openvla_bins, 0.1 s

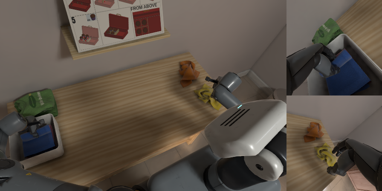R 390 -23 1044, -11 59 80, 47 -68 56, 50, tips 17 13 123, 27 80 125, 6 80 125, -16 80 121. L -525 181 934, 0 75 67, 43 60 -68, 21, tips 18 -27 124, 25 -65 125, 6 -64 124, -14 -64 121. Base. Camera 1757, 10 -58 -81

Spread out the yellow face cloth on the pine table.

128 128 128 128 128 128 134 128 128 128 128 128 128 128 128 128 128 128 128 128 128 128 128 128 128 66 128 128 128 128 128 128 128 128 128 128 128 128 128 128 128
